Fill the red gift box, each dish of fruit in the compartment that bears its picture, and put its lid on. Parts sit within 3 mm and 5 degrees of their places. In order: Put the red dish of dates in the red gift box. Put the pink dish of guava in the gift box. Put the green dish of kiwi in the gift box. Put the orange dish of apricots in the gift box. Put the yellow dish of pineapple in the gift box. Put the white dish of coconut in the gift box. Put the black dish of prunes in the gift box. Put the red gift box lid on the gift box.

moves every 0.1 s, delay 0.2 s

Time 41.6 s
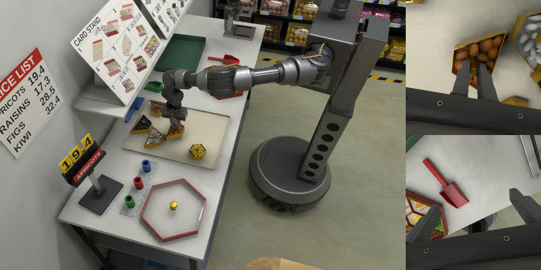C552 R540750656500600500556500583110e598665672 L466782489500600500403500523013e516689463

L525476548500508500500e499481512
L528489554500513500500
L530497557500518499500
L530500557500520499500
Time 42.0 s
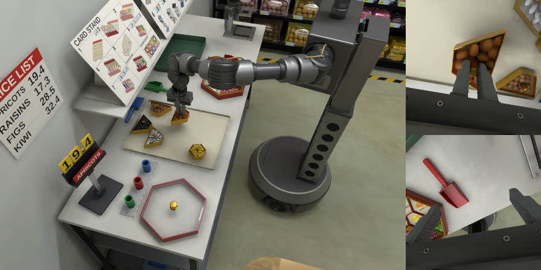C552 R541750656500600500556500583110e598665672 L474770503500600500405500530013e517681464

L530500557500520500500
L531500557500520500500e496496538
L531499558500521500500e498494542
L530499558501521499500e499496544
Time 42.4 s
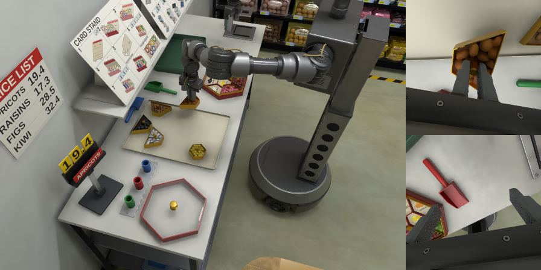C552 R541750656500600500556500583110e598665672 L486770527500600499417500555013e515679476

L530499558501521499500e501498546
L529500556500520500500e504498548
L530500556500520500500e507499550
L530499557500520500500e510499551
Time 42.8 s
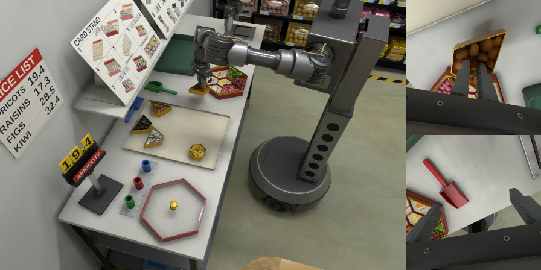C552 R541750656500600500556500583110e598665672 L499770550500600499437501577013e514677494

L531499558501520500500e513500553
L530499557501520500500e517498553
L529500556501518500500
L528501554500514500500
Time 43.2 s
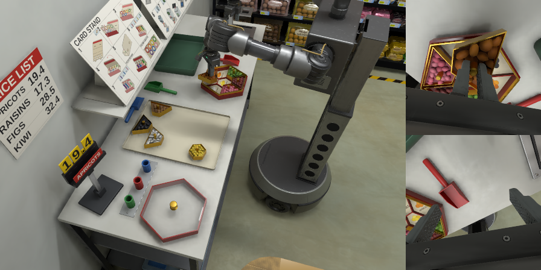C552 R541750656500600500556500583110e598665672 L511770574500600499461500592013e518677515

L525505548500508500500
L521508539500504500500
L514511526
L507511513
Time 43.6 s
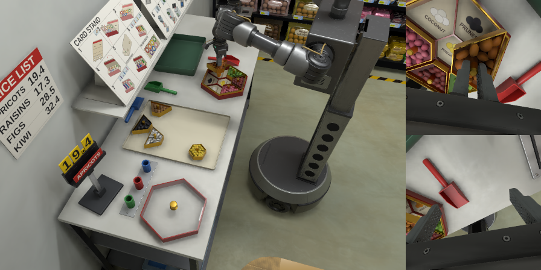C552 R541750656500600500556500583110e598665672 L522772595500600499478501597013e527678537

L502508505
L501504501
hold
hold
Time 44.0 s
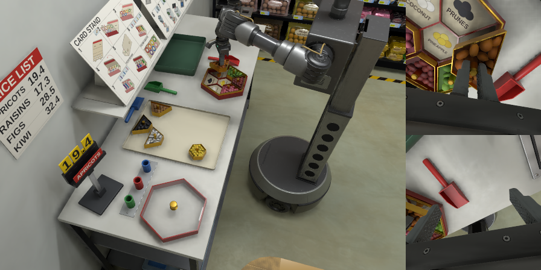C552 R541750656500600500556500583110e598665672 L525776600500600499478501598013e532682544

L500502500
L499506500501500500500
L499511499
L499515499
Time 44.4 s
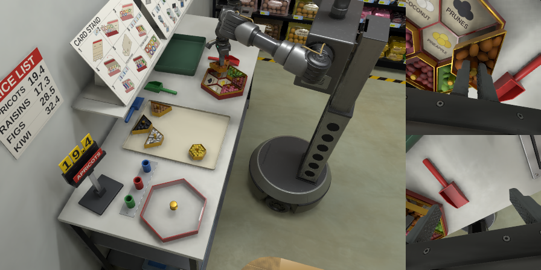C552 R541750656500600500556500583110e598665672 L525776600500600499478501598013e532683544

L500517500
L500518500
L500515500500500501500
L500512500
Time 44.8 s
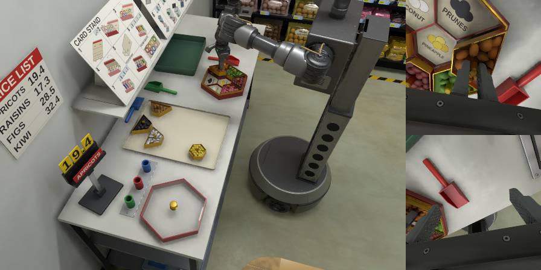C552 R541750656500600500556500583110e598665672 L524783600500600500478500598013e531687544

L500508500
L501505500
hold
hold
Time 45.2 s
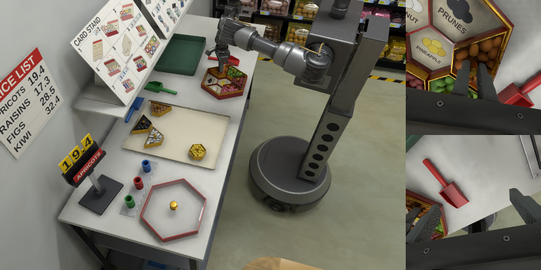C552 R541750656500600500556500583110e598665672 L524787600500600500478500598013e532691545

L501501500500500500519
hold
L500501499
hold
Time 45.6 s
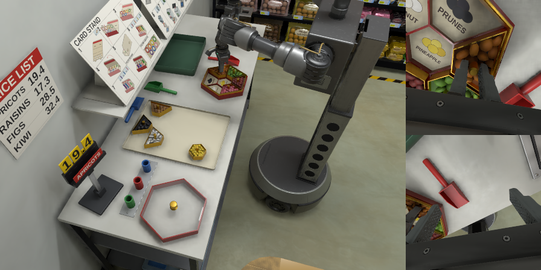C552 R541750656500600500556500583110e598665672 L524788600499600500478500598025e532691545

L500496500
L500490500
L498482494500500500510
L496474482
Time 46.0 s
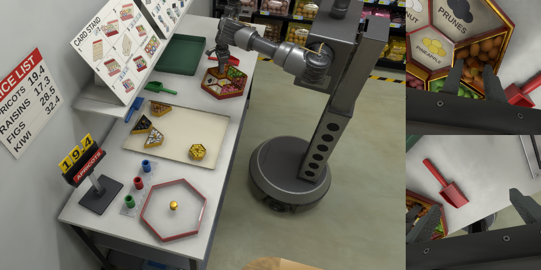C552 R541750656500600500556500583110e598665672 L524787600499600500478500598032e532691545

L492473466e481475467
L489480450500501499500e476478454
L486488440500502499500e474483443
L486495436500503499500e477489441
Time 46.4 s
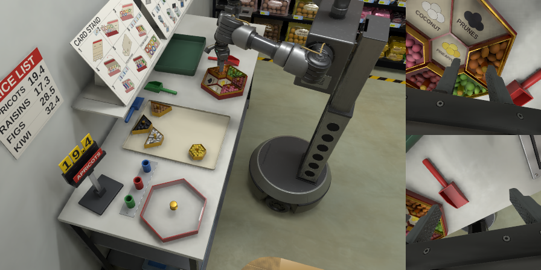C552 R541750656500600500556500583110e598665672 L522777591499600500478500598042e527684538

L486499436500503500500
L486500435499503500500
L486500436499504500500
L485500436499504499500
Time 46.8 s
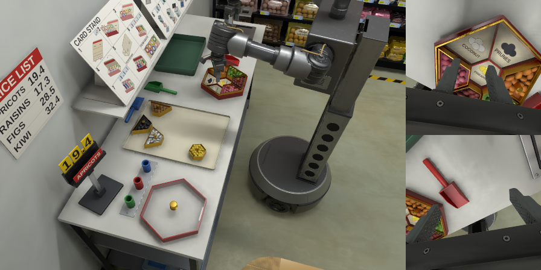C552 R541750656500600500556500583110e598665672 L516775565499600501482499598042e518678514

L486500436500503499500e497496439
L485500436500503500500e501496440
L486500436500503500500e505497442
L486500437499504500500e509498443
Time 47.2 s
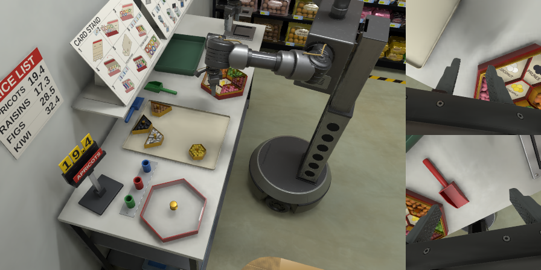C552 R541750656500600500556500583110e598665672 L510775539500600500487500599042e514677489

L486500437499504500500e512502443
L486500437500503500500e516509440
L485500436500503500500e518511444
L485500435499503500500e521508447
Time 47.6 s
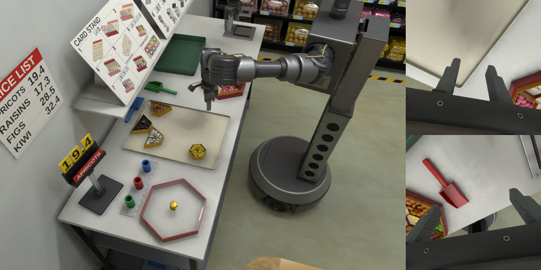C552 R541750656500600500556500583110e598665672 L505775513500600500493500600042e518676464

L486499436499504500500e522503455
L487500437e523505459
L486501439500503500500e523506463
L486504442
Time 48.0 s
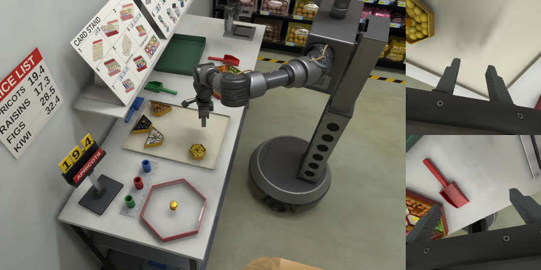C552 R541750656500600500556500583110e598665672 L499775486500600500497500600042e526680442

L488509448500502500500
L490514457e512515483
L493519471e506515491
L497523486e501516497
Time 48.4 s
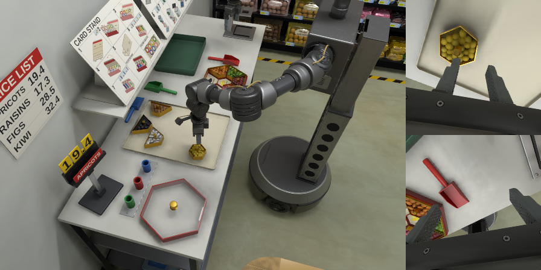C552 R541750656500600500556500583110e598665672 L493778464501600501500499600042e535683429

L499521497e498514501
L500515500
L500508500
hold
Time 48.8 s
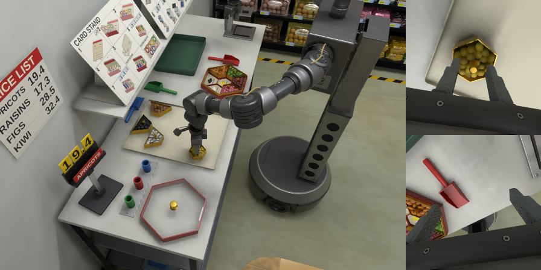C552 R541750656500600500556500583110e598665672 L492786458501600500500500600042e536689427

hold
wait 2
L500500501500500500460
L500500501500500500460
L500500500500500500460
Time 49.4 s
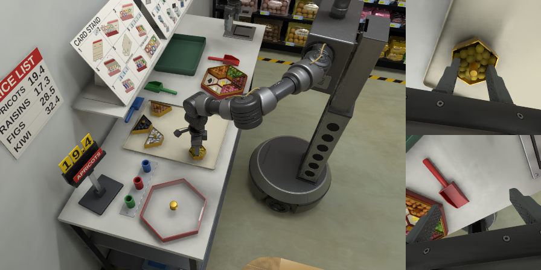C552 R541750656500600500556500583110e598665672 L492788458500600500500500600042e536690427

L500499500500500500470
hold
hold
L501499500
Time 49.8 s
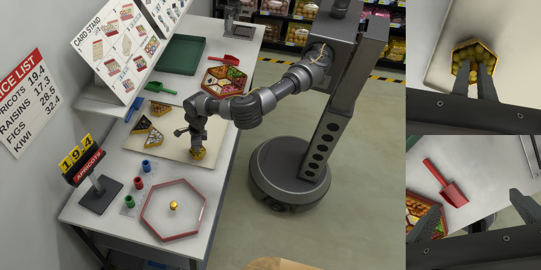C552 R541750656500600500556500583110e598665672 L492788458500600500500500600013e536690427

L501493500
L500485501
L501473505
L504463511
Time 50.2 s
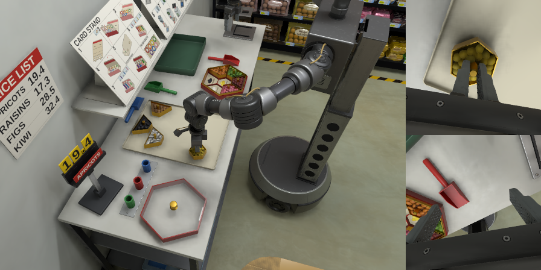C552 R541750656500600500556500583110e598665672 L492786458500600500500500600013e536690427

L509463529
L514472546499499500500
L518484559499498500500e481487526
L518494562500497499500e478490531
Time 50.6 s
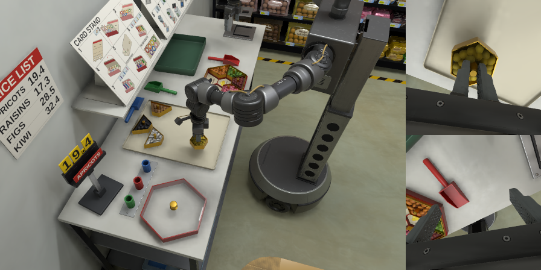C552 R541750656500600500556500583110e598665672 L495773466500600500500500600013e537685426

L519499563500497499500e476492536
L520500564501497499500e475494543
L520500563501497500500e477486548
L520500563500496500500e478487553
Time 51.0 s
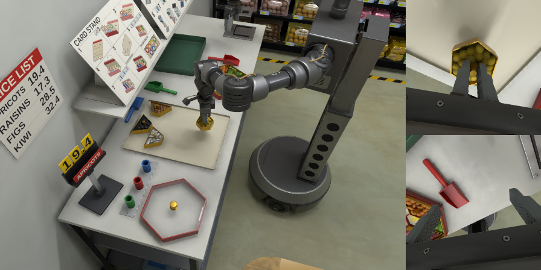C552 R541750656500600500556500583110e598665672 L502770491500600499496501600013e528681438

L519499564500496500500e480492556
L518499563500497500500e483498556
L519500563501497500500e486500558
L519500562501496500500e490500559
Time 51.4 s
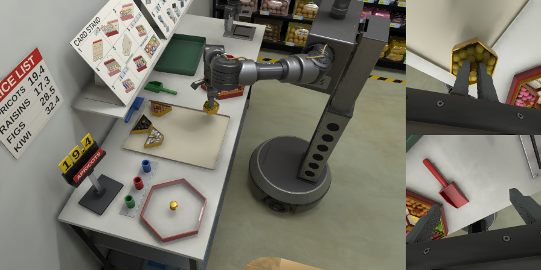C552 R541750656500600500556500583110e598665672 L510770517500600499491501600013e519677460

L519500562500496500500e494500561
L519499563500497500500e498501562
L519499563500497500500e502501561
L519500562500497500500e506501560
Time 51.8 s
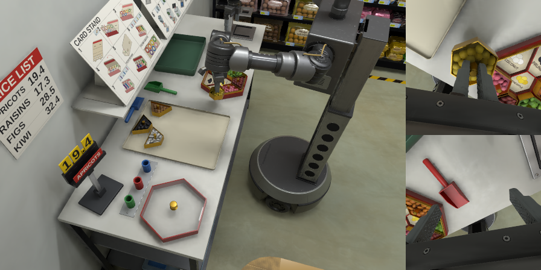C552 R541750656500600500556500583110e598665672 L517770543500600499486501599013e514677485

L518501560501497500500e510504559
L517502558e513505556
L515507549
L511511537
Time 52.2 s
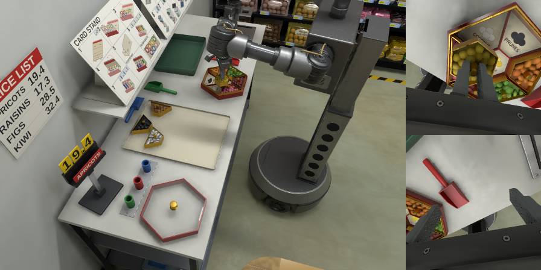C552 R541750656500600500556500583110e598665672 L525771568500600499482501598013e517678510

L507512521
L503510509
L500506502
hold
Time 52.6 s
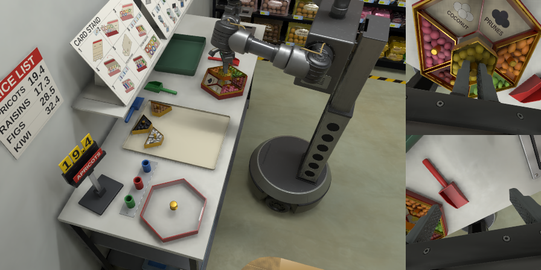C552 R541750656500600500556500583110e598665672 L529775582500600499482501598013e521682526

L500500500
hold
hold
L500502500
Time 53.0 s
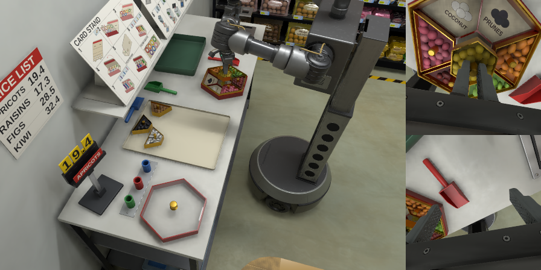C552 R541750656500600500556500583110e598665672 L529776582500600500482500598013e521683526

L500506500
L500511500
L500515500
L500517500
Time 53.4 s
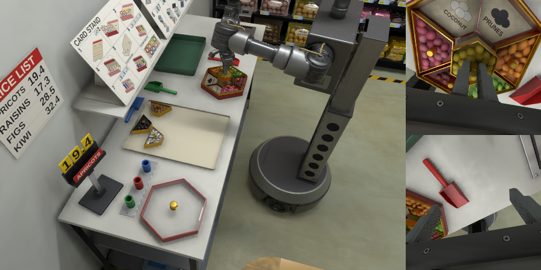C552 R541750656500600500556500583110e598665672 L529778582500600500482500598013e521684527

L500517499
L500515499
L500512500
L500508500
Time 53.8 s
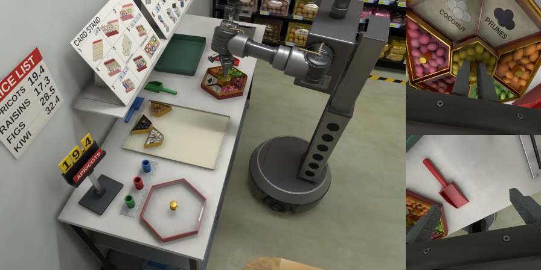C552 R541750656500600500556500583110e598665672 L529785582500600500482500598013e521689528

L501505500
hold
hold
L500500500
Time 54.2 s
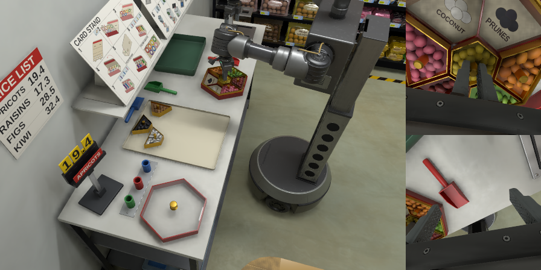C552 R541750656500600500556500583110e598665672 L529788582500600500482500598013e521691528

hold
hold
hold
L500500500500500500519
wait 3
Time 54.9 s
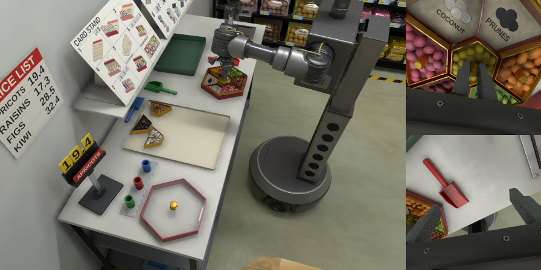C552 R541750656500600500556500583110e598665672 L529788582500600500482500598013e521691528

L500497500
L500492499
L497484496499499500510
L490475488
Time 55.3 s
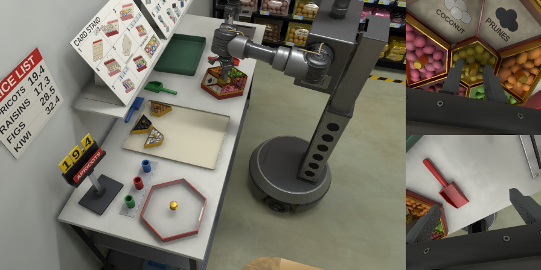C552 R541750656500600500556500583110e598665672 L529787582500600500482500598032e521691528

L480472476500501500500
L468478462501503501500
L461488453501504502500
L457495448501506503500
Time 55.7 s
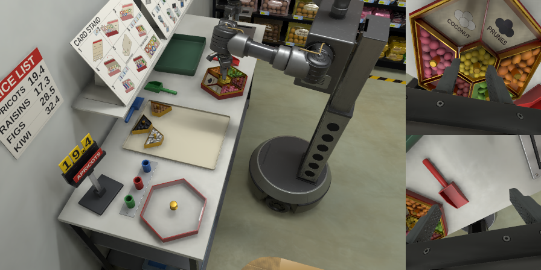C552 R541750656500600500556500583110e598665672 L525779577500600499482501598042e519685522

L456499448500507504500e492491452
L457500450500508504500
L457499450501508504500
L457499449501508504500
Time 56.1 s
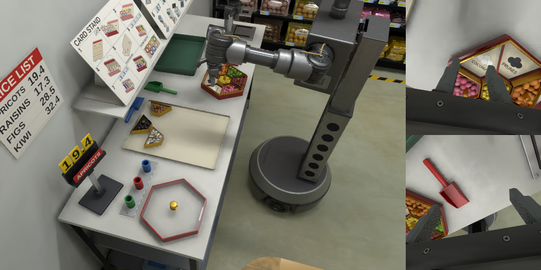C552 R540750656500600500556500583110e598665672 L508776557496600501489499599042e515681502

L456500448500507505500
L457500449500507505500
L457500450500508505500e504498465
L457499450500508505500e505498468
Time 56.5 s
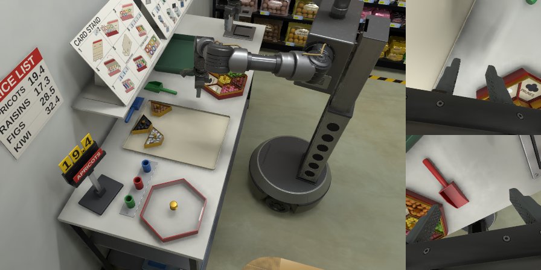C552 R541750656500600500556500583110e598665672 L490775536491600502501498600042e514680483

L457499450500508505500e506498470
L457500449500508504500e505508472
L456499449500508505500e505511474
L457500449499507505500
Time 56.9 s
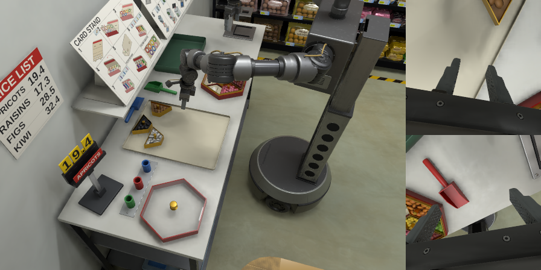C552 R541750656500600500556500583110e598665672 L473775516485599504512498599042e516679469

L458500451499507505500e502512488
L460502453500506504500e500514495
L463506456500504503500e498517502
L468512463499503502500e495522512
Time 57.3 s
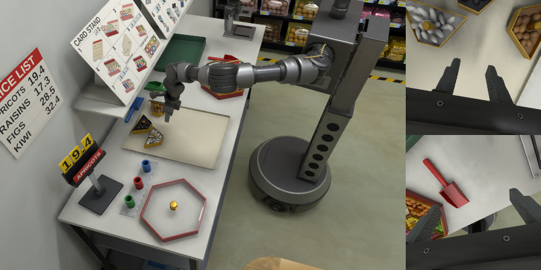C552 R541750656500600500556500583110e598665672 L455775495479598505523500597042e518684461

L477517474e494524516
L488522487
L496522496
L500517500
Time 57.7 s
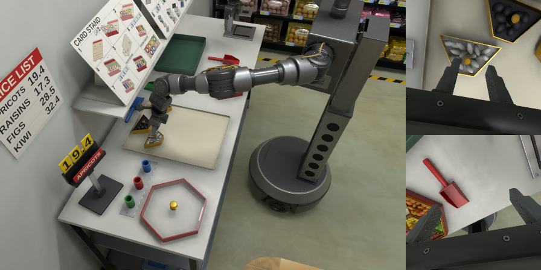C552 R541750656500600500556500583110e598665672 L442780479477597506527500596042e516692464

L500510500
hold
hold
L501500500
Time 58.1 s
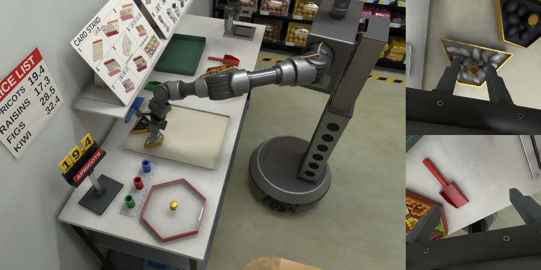C552 R541750656500600500556500583110e598665672 L441787478477597506527501596042e515698467

L501500500
L501500500500500500460
L500500500500500500460
L500500500500500500460
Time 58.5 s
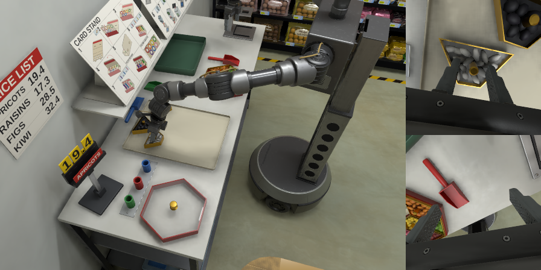C552 R541750656500600500556500583110e598665672 L441787478477597506527501596042e516698467

L500500501500500500470
hold
hold
L500499500
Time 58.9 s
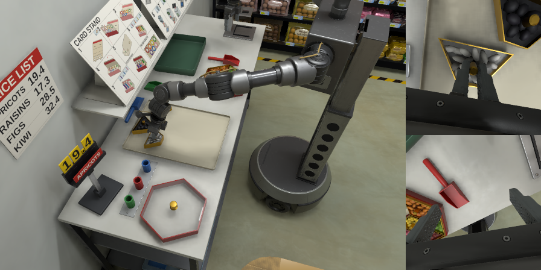C552 R541750656500600500556500583110e598665672 L441787478477597506527501596013e515698467

L500494500
L500487500
L503474503
L507462507
L518462521500497500500
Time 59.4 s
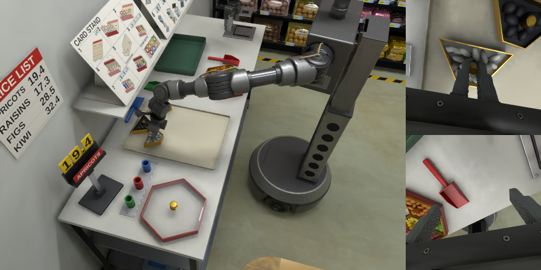C552 R540750656500600500556500583110e598665672 L440785478477597506527501596013e516696467

L530470536501493500500
L538482546500488500500
L541492550500484499500
L542499552500481499500
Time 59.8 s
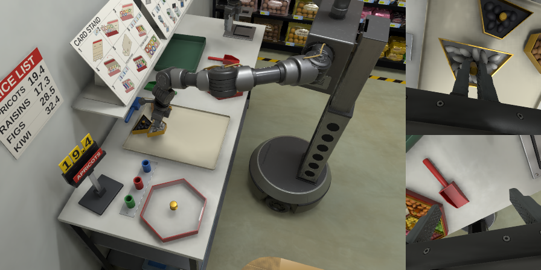C552 R541750656500600500556500583110e598665672 L447772486476597505523501597013e518686460

L542501552501479499500e494497521
L543500552500479500500e493495528
L542500551500479500500e492491539
L543500552500479500500e493486548
